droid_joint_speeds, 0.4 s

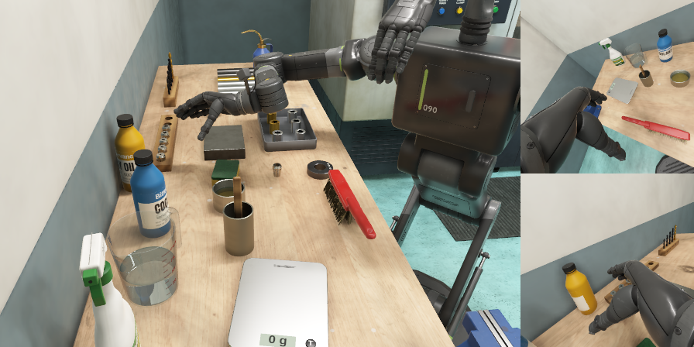R joints 48 72 -45 120 7 -105 144, 485 -505 163, 76 -32 -56, -24 -95 21, 96, tips 15 -12 123, 21 106 124, 4 106 125, -13 107 122, -28 104 102. L joints 139 10 -83 95 -81 97 -95, 366 -51 374, 0 0 -100, -100 0 0, 96, tips 15 12 123, 21 -106 124, 4 -106 125, -13 -107 122, -28 -104 102. Torso joints 276. Camera 1147 271 642, -65 -54 -53, -63 77 -1

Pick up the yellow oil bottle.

[0.06, -0.50, -0.01, -0.65, -0.37, -0.12, 0.40, 0.00, 0.000, 0.000, 0.000, 0.000, 0.000, 0.000, 0.000, 0.000, 0.000, 0.000, 0.000, 0.000, 0.000, 0.000, 0.000, 0.00, 0.00, 0.00, 0.00, 0.00, 0.00, 0.00, 0.00, 0.000, 0.000, 0.000, 0.000, 0.000, 0.000, 0.000, 0.000, 0.000, 0.000, 0.000, 0.000, 0.000, 0.000, 0.000, 0.000]
